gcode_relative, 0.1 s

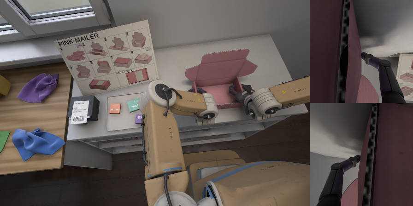R 488 -100 784, 80 -4 -60, -3 99 -10, 3, tips 0 -8 145, 0 12 144. L 493 116 783, 81 -3 -59, 3 100 -2, 9, tips 0 5 144, 0 -20 144. Base. Camera 108 282 1559, 40 4 -91, -9 -99 -8

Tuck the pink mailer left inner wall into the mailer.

T1 G91 G1 X0.0 Y0.0 Z0.0 A0.0 B0.0 C0.0 S0.0
T2 G91 G1 X-0.1 Y0.3 Z-0.7 A1.2 B0.0 C-0.1 S0.5
